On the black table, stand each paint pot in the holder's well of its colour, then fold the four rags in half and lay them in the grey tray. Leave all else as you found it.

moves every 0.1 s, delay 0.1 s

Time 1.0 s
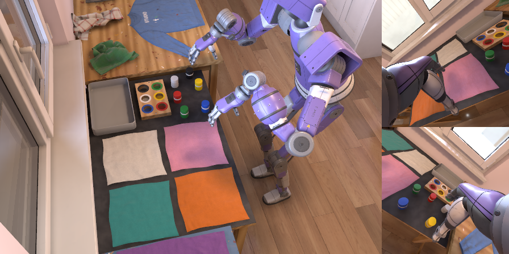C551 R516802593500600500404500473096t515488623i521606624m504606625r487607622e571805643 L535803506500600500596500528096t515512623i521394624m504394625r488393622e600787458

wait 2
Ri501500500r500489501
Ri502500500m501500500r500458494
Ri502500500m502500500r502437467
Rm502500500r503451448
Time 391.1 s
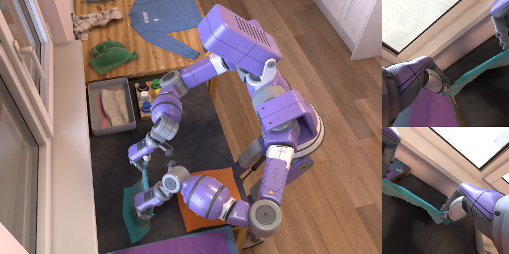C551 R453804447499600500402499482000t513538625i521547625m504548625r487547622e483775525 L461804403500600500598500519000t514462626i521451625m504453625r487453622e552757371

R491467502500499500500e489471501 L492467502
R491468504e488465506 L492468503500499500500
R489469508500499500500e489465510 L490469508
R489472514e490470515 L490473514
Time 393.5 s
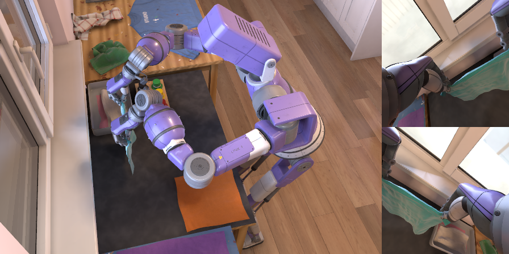C551 R430779507499600500402499480000t513538625i521547625m504548625r487547622e486755577 L439780463500600500598500521000t514462626i521451625m504453625r487453622e505749407

R497501509 L497500509
R499500505 L498501505
hold
R500500501 L500500500
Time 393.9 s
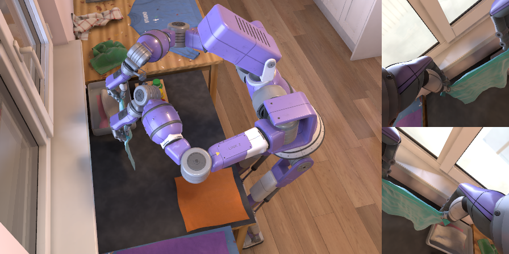C551 R429780512499600500402499480000t513538625i521547625m504548625r487547622e488755580 L438780468500600500598500521000t514462626i521451625m504453625r487453622e503749411

hold
L500500500
hold
hold
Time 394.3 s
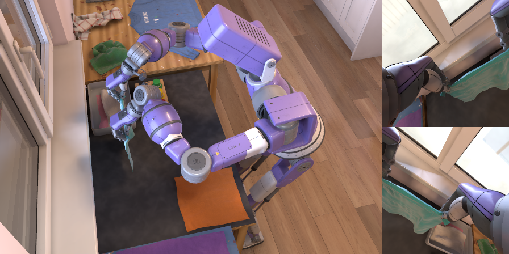C551 R429780512499600500402499480000t513538625i521547625m504548625r487547622e488755580 L438780468500600500598500521000t514462626i521451625m504453625r487453622e503749411

hold
hold
hold
hold
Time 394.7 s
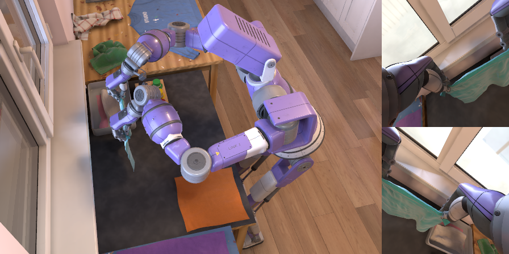C551 R429780512499600500402499480000t513538625i521547625m504548625r487547622e488755580 L438780468500600500598500521000t514462626i521451625m504453625r487453622e503749411

hold
hold
hold
hold
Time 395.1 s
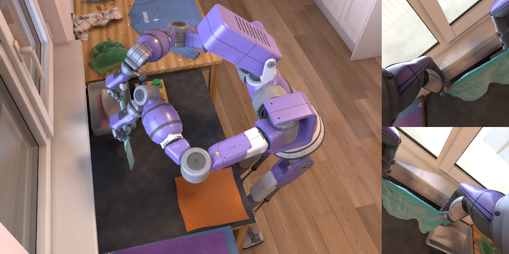C551 R429780512499600500402499480000t513538625i521547625m504548625r487547622e488755580 L438780468500600500598500521000t514462626i521451625m504453625r487453622e503749411

hold
hold
hold
hold
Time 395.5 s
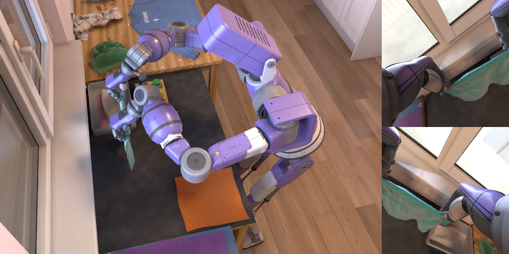C551 R429780512499600500402499480000t513538625i521547625m504548625r487547622e488755580 L438780468500600500598500521000t514462626i521451625m504453625r487453622e503749411

hold
hold
hold
hold
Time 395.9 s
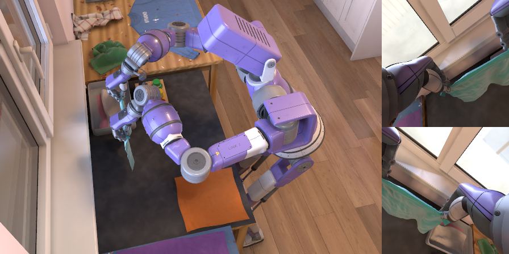C551 R429780512499600500402499480000t513538625i521547625m504548625r487547622e488755580 L438780468500600500598500521000t514462626i521451625m504453625r487453622e503749411

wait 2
B500497500
B500492500
B500487500
B500483500
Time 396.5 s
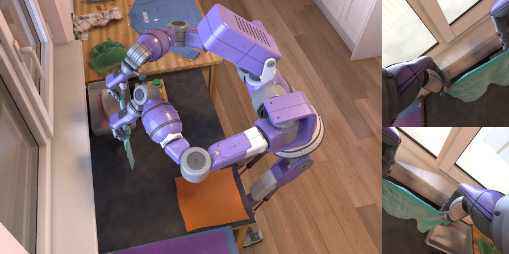C551 R428780513499600501402499480000t513538625i521547625m504548625r487547622e488755581 L438780469500600500598500521000t514462626i521451625m504453625r487453622e503749413

B500479500
B500475500
B500472500
B500470500
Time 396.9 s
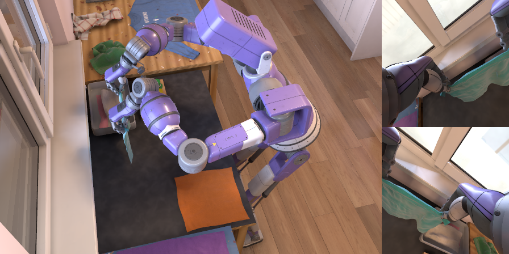C551 R426780522499600500402499480000t513538625i521547625m504548625r487547622e486755589 L435780478500600500598500521000t514462626i521451625m504453625r487453622e501749421

B500467500
B500464500
B500462499
B500460499
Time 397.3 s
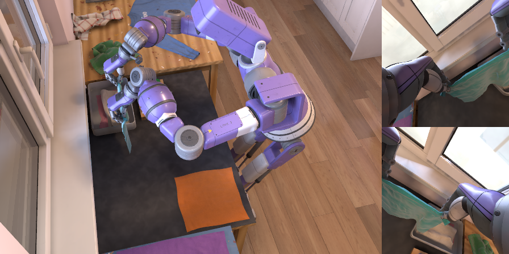C551 R423780536499600500402499480000t513538625i521547625m504548625r487547622e483755602 L432780492500600500598500521000t514462626i521451625m504453625r487453622e498749434

B500460500
B500459500
B500460500
B500460500
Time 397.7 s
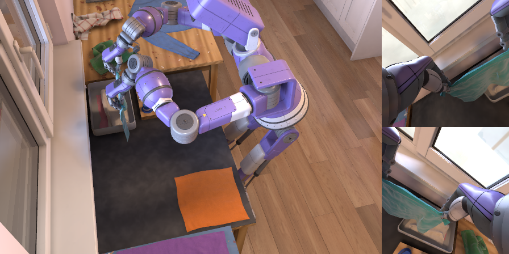C551 R419780554499600500402499480000t513538625i521547625m504548625r487547622e478755622 L428780510500600500598500520000t514462626i521451625m504453625r487453622e494749454

B500460500
B500462500
B500464500
B500468500
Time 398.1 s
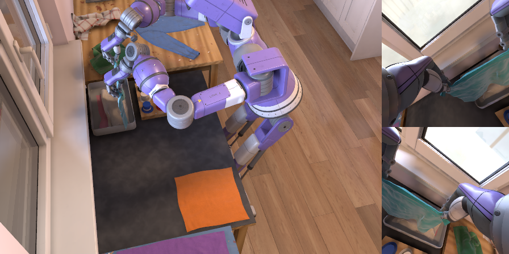C551 R416780570499600500402499480000t513538625i521547625m504548625r487547622e475755638 L425780526500600500598500520000t514462626i521451625m504453625r487453622e490749469

B500470499
B500473499
B500476500
B500479500
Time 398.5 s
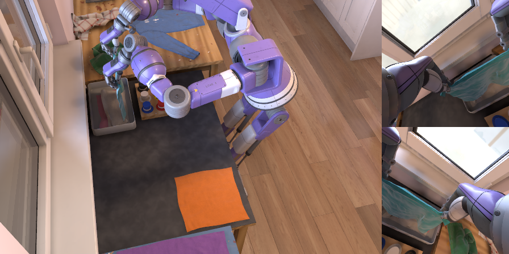C551 R413780580499600500402499480000t513538625i521547625m504548625r487547622e473755647 L422780536500600500598500520000t514462626i521451625m504453625r487453622e488749478

B500483500
B500488500
B500493500
hold
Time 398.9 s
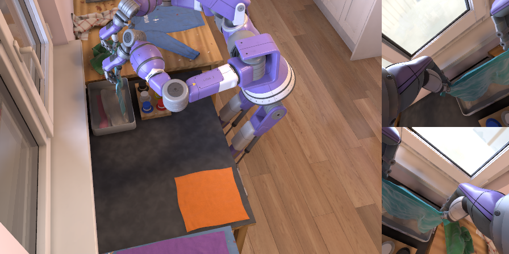C551 R412780587499600500402499480000t513538625i521547625m504548625r487547622e472755654 L421780543500600500598500520000t514462626i521451625m504453625r487453622e487749485

hold
hold
hold
hold
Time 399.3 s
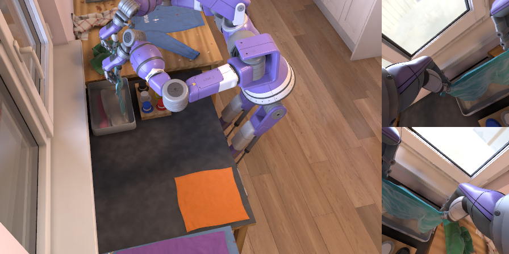C551 R412780587499600500402499480000t513538625i521547625m504548625r487547622e471755654 L421780542500600500598500520000t514462626i521451625m504453625r487453622e486749486

hold
L500500500
hold
R500501500 L500501500
R501502500 L501502500
R501505500 L502504500
R502508500 L502507500
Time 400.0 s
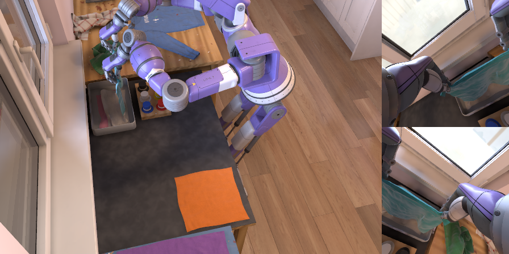C551 R412780587499600500402499480000t513538625i521547625m504548625r487547622e472755655 L421781543500600500598500520000t514462626i521451625m504453625r487453622e487750486

R503512500 L503511501
R504514500500499499500 L504513501
R503515499 L504514501
R502516499 L502516500
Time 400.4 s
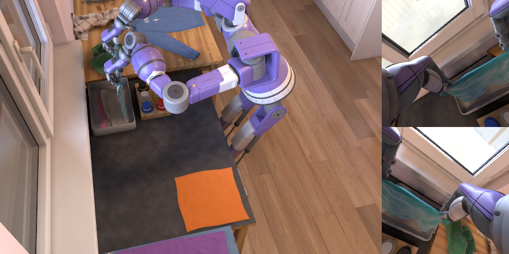C551 R413785587500600500402500480000t513538625i521547625m504548625r487547622e473758656 L423785543500600500598500520000t514462626i521451625m504453625r487453622e487753485

R500517499 L500516500
R498515499 L497515499
R494513498499500501500 L494514499500499501500
R490511498499500502500 L490511498499499502500
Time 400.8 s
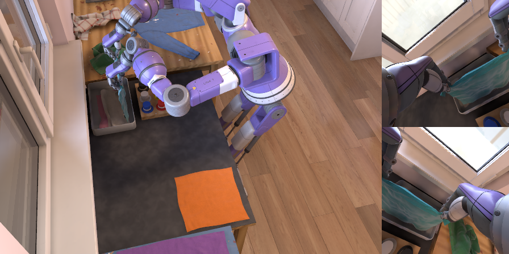C551 R413791586500600500402500479000t513538625i521547625m504548625r487547622e473760655 L422791543500600500598500520000t514462626i521451625m504453625r487453622e488756485

R487509497500500503500 L488509497499500503500
R486508497500500503500 L487507497
R486507497499500503500 L486507497500500503500
R486507497499500503500 L485507497500500503500
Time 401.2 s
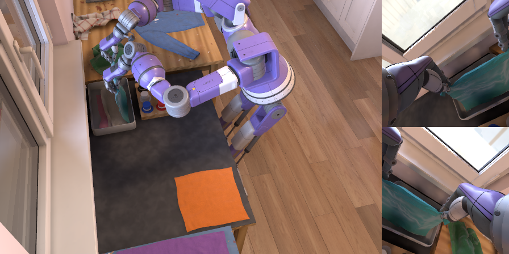C551 R408795585497600500402497479000t513538625i521547625m504548625r487547622e473762654 L418795542498600499598503521000t514462626i521451625m504453625r487453622e488757486

R487507497499500503500 L486508497499500503500e499500503
R487508497500500503500 L487508497499500503500
R488510497500500503500 L489509498499500503500
R489512498499500503500 L490511498499500503500
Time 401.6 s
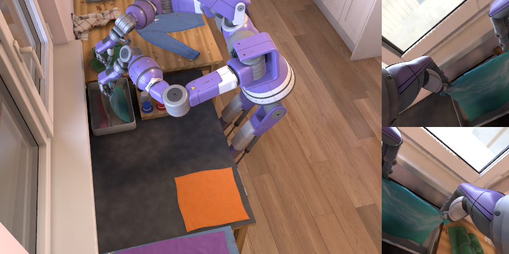C551 R402798584493600499402493479000t513538625i521547625m504548625r487547622e472764651 L411798540493600498598507521000t514462626i521451625m504453625r487453622e487758488

R490512498499500503500 L490512498499500504500
R490512498499500504500 L490513498500500504500
R491512498499500504500 L491513497500500503500
R491513498499500503500 L490512497499500503500
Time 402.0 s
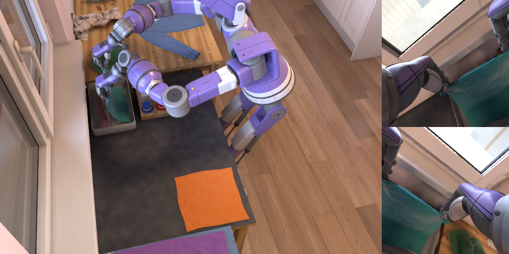C551 R398803583489599498403489479000t513538625i521547625m504548625r487547622e472766650 L408803540489599498597511521000t514462626i521451625m504453625r487453622e487761489

R491512498499500503500 L490512498499500503500
R490513498499500503500e499503497 L490513498499500504500
R490513498500500504500 L491513498500500504500
R490512498500500504500 L491512498500500503500
